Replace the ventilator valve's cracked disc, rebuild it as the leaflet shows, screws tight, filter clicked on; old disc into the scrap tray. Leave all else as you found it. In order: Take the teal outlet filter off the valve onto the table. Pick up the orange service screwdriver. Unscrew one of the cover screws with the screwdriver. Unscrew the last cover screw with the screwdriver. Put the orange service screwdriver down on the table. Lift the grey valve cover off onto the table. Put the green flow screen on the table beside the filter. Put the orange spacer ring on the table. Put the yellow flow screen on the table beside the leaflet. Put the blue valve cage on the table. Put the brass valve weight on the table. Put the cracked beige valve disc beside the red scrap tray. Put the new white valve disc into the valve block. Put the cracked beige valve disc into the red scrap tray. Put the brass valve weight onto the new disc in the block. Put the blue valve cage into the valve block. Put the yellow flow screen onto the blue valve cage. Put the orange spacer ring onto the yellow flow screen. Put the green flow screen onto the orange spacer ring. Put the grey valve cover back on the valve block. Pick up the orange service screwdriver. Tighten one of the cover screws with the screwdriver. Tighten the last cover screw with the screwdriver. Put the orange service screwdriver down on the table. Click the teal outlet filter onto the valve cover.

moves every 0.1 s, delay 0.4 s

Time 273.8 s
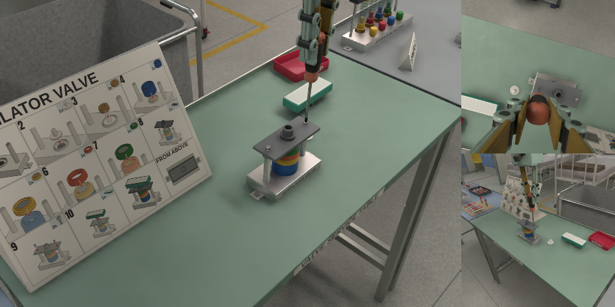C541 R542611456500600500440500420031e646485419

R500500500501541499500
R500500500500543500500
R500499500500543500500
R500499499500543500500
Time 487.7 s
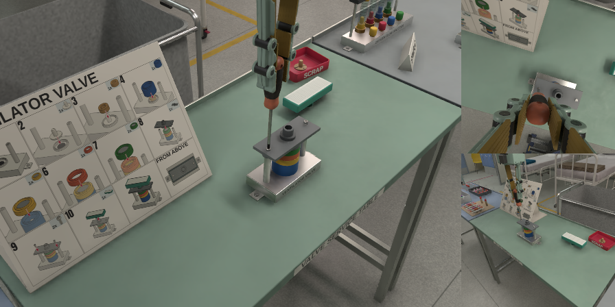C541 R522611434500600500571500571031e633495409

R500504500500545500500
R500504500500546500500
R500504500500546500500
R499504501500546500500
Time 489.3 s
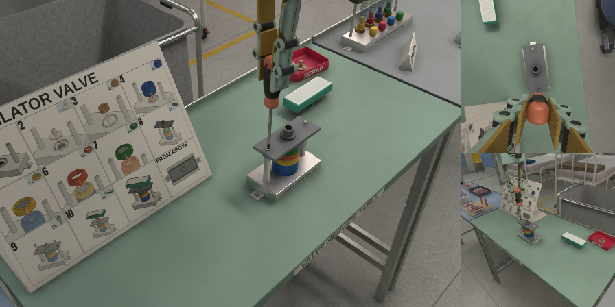C541 R522611435500600500548500412031e633495409

R503490503500474500500
R504496504500464499500
R505495505500459499500
R505493505500458500500
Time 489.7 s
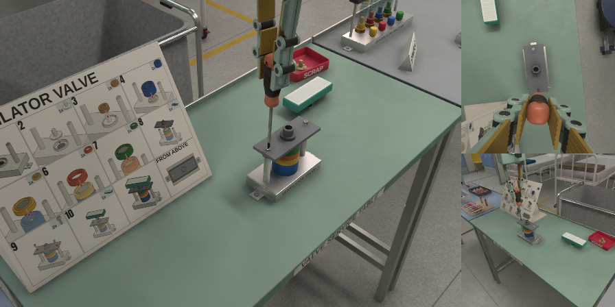C541 R522609435499600500555500416031e634494409

R505493504500458500500
R505494504500458500500
R505494504500458499500
R505494504500458499500
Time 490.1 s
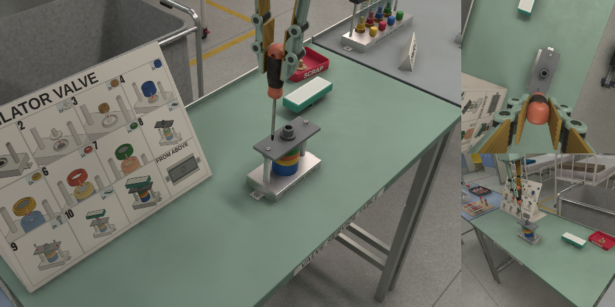C541 R524607437500600500591500458031e635493410

R505494504500457499500
R506495505500458500500
R506497506500458500500
R507498507500458500500
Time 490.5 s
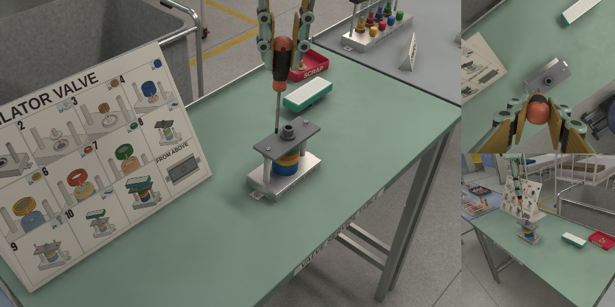C541 R526604439500600500599500517031e637491410

R507500507500458500500
R508500507500458500500
R508500507500458500500
R508500508500458499500
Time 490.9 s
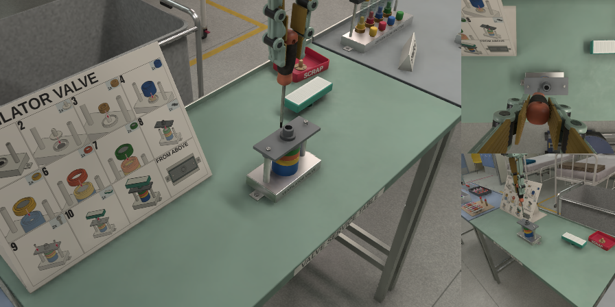C541 R528603441500600500571500571031e639489411

R507500507501458499500
R507499507501458500500
R507499507500458500500
R508499508500458500500
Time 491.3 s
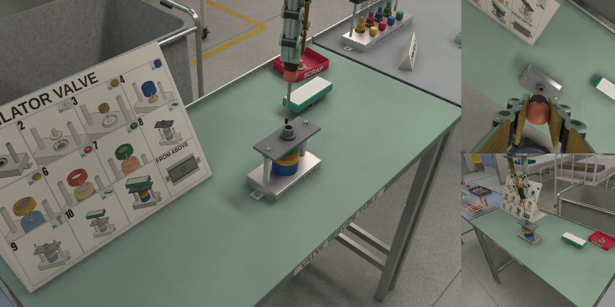C541 R532603444500600500518500598031e641487413

R508500508500459499500
R508500507500458500500
R507500507500458500500
R506501506500458500500
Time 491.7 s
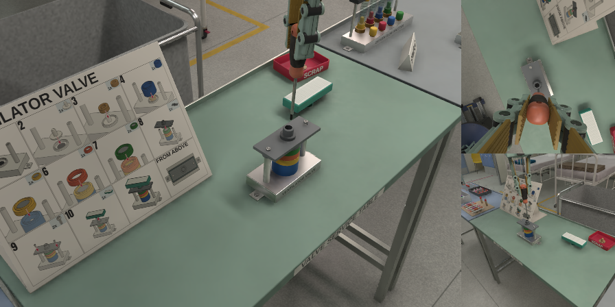C541 R534603447500600500459500591031e643486414

R506502505500458500500
R505504505500458500500
R505505505500458500500
R504504505500458500500
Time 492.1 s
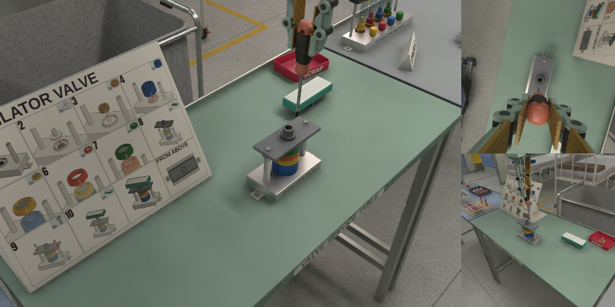C541 R538603450500600500414500552031e645484415

R504504505501458500500
R505504505501458500500
R505505505500458500500
R505504505500458500500
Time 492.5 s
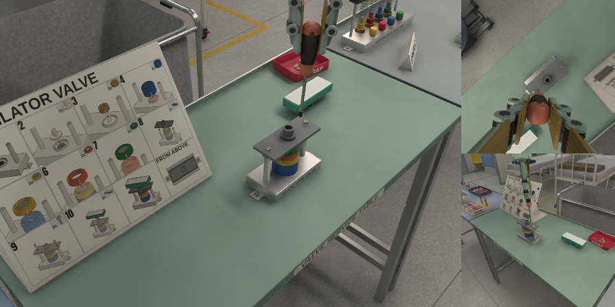C541 R539605452500600500400500493031e646484416

R503504505500462500500
R503503504500468500500
R502503503500477500500
R502501501500485500500
